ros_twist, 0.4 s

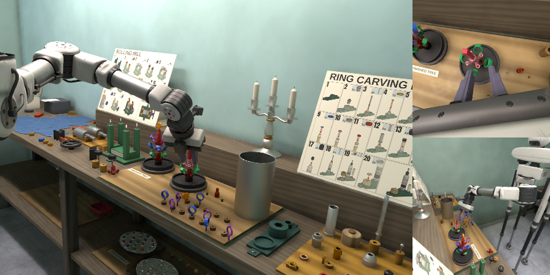R 760 -104 114, 52 17 -83, 30 -95 -1, 29. Camera -34 -705 461, 80 54 -27, 58 -81 7

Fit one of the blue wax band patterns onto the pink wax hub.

twist: {linear: {x: -0.103, y: -0.168, z: -0.088}, angular: {x: 0.04, y: -0.22, z: -0.05}}
gripper: {position: 0.029}
